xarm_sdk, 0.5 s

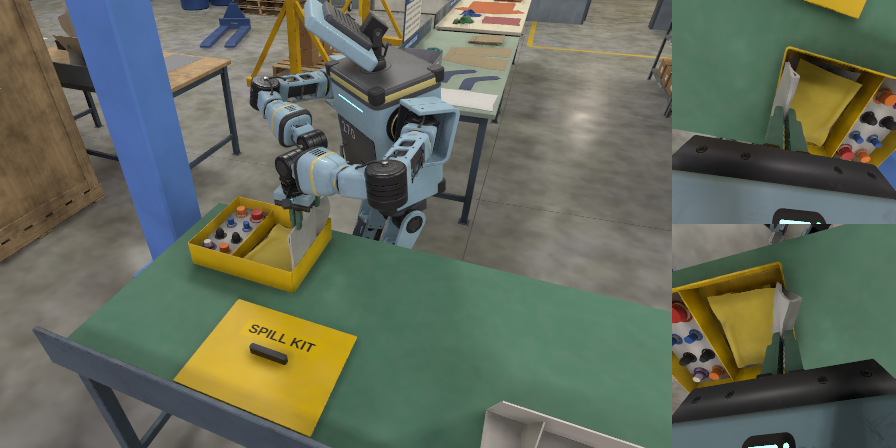R 295 116 213, -1 0 -100, -69 73 0, 4. L 392 203 211, -1 -1 -100, 68 -73 0, 5. Base. Camera 734 1222 996, -34 -73 -59, -90 43 -1
right.set_servo_cartesian([295.4, 115.7, 212.8, 179.9, -0.3, -136.7])
right.set_gripper_position(34)
left.set_servo_cartesian([392.3, 202.6, 210.9, 179.9, 0.6, 43.0])
left.set_gripper_position(35)
base.move(0.0, 0.0, 0.0)

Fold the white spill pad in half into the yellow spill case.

right.set_servo_cartesian([317.7, 89.3, 179.8, 179.7, -0.3, -136.9])
right.set_gripper_position(24)
left.set_servo_cartesian([415.1, 176.8, 177.5, 180.0, 0.5, 42.9])
left.set_gripper_position(21)
base.move(0.0, 0.1, 0.0)
